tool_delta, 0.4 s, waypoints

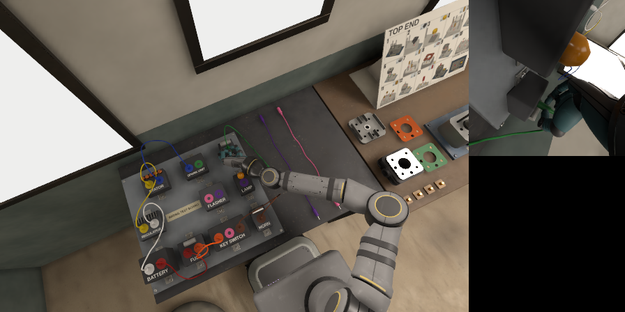R -79 834 357, -25 33 91, -97 -4 -24, 4, tips 11 28 90, 15 51 93, 6 38 53. Base. Camera 901, -6 93 36, 100 6 0

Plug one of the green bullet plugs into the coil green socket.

R481502472500508500507t503496501i499505499m500499507 B500500500
